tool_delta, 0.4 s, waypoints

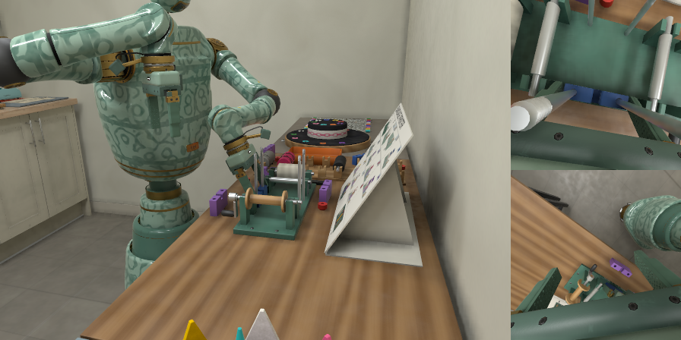R -205 164 851, 0 100 0, -55 0 84, 110. L -1 376 1009, 41 91 -12, -28 0 -96, 97. Base. Camera 424, -1 30 95, 100 3 0

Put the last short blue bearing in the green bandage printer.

L567500357 B500500500
